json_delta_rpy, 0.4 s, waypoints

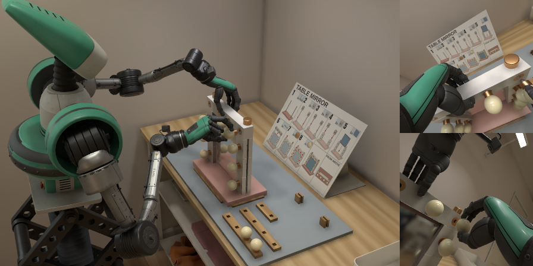R 499 -115 288, 88 -23 -42, 41 -9 91, 26, tips 16 26 124, 24 67 125, 6 67 125, -10 43 56, -22 42 51. L 562 -1 301, 0 -19 -98, -100 0 0, 30, tips 16 -28 123, 21 -73 126, 4 -74 127, -12 -74 122, -27 -74 109. Base. Camera -106 -1275 1026, 35 80 -49, 91 -41 -2

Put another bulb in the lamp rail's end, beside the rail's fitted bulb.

{"right": {"position": {"x": 4.0, "y": 1.0, "z": -1.7}, "rotation": {"roll": 0.0, "pitch": -1.5, "yaw": 0.0}, "grip": 0.12, "thumb": {"thumb_x": 1.8, "thumb_y": 21.6, "thumb_z": -7.0}, "index": {"index_x": -1.4, "index_y": -10.4, "index_z": -2.9}, "middle": {"middle_x": -0.4, "middle_y": -11.6, "middle_z": -4.1}, "ring": {"ring_x": -0.1, "ring_y": 0.2, "ring_z": -0.1}, "little": {"little_x": 0.4, "little_y": 0.0, "little_z": 0.0}}, "left": {"position": {"x": 0.9, "y": 0.1, "z": -1.2}, "rotation": {"roll": 0.0, "pitch": 0.0, "yaw": 0.3}, "grip": 0.16, "thumb": {"thumb_x": 4.0, "thumb_y": -30.0, "thumb_z": -12.0}, "index": {"index_x": -0.8, "index_y": 16.1, "index_z": -4.0}, "middle": {"middle_x": 0.2, "middle_y": 8.2, "middle_z": -2.2}, "ring": {"ring_x": 0.5, "ring_y": 3.1, "ring_z": -0.2}, "little": {"little_x": 0.4, "little_y": 2.0, "little_z": 0.0}}}
